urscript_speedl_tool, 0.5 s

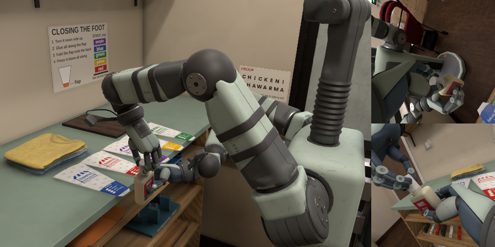R -88 470 777, -50 23 -83, -87 -15 48, 22, tips 13 20 104, 19 54 105, 4 55 105, -10 55 102. L -86 398 758, -1 95 30, -74 -21 64, 15, tips 14 -26 104, 19 -54 105, 3 -54 105, -11 -49 102. Base. Camera 1331, 2 35 94, 100 -4 0

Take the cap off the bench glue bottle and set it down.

speedl(in_tool([0.000, 0.005, -0.007, 0.00, -0.10, -0.07]), a=5) # right
rq_move(233) # right
set_thumb([0.000, 0.000, 0.000]) # right
set_index([0.000, 0.000, 0.000]) # right
set_middle([0.000, 0.000, 0.000]) # right
set_ring([0.000, 0.000, 0.000]) # right
speedl(in_tool([0.003, 0.002, -0.001, -0.05, -0.12, -1.50]), a=5) # left
rq_move(255) # left
set_thumb([-0.004, 0.008, 0.006]) # left
set_index([0.002, -0.009, 0.007]) # left
set_middle([0.000, -0.002, 0.002]) # left
set_ring([0.002, 0.005, -0.002]) # left
set_base([0.000, 0.000, 0.000])
